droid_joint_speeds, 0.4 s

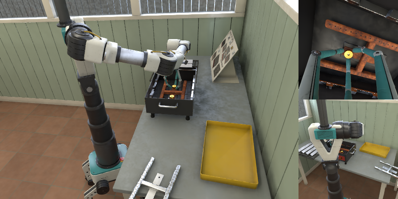R joints 70 16 -86 72 -108 83 7, 546 32 88, -1 0 -100, -65 -76 0, 33, tips 0 -23 199, 20 12 200, -20 12 199. Torso joints 455. Base. Camera 72 -1204 908, 19 80 -57, 95 -28 -9

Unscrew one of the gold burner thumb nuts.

[-0.12, 0.00, 0.19, 0.02, -0.15, 0.11, 2.21, 0.81, 0.000, 0.000, 0.000, 0.000, 0.000, 0.000, 0.000, 0.000, 0.000, 0.000, 0.000, 0.000, 0.000]
